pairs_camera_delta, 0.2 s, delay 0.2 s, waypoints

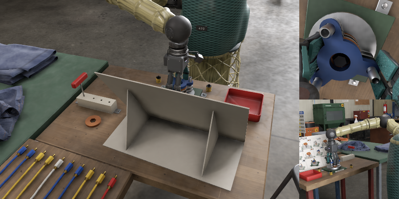R 107 -47 1001, 6 78 62, -40 59 -70, 79. Camera 658, -7 -78 -62

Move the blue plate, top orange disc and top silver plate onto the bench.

position x=-3 y=-31 z=-25 rotation rx=+0.3 ry=+0.0 rz=-0.1 grip=-10
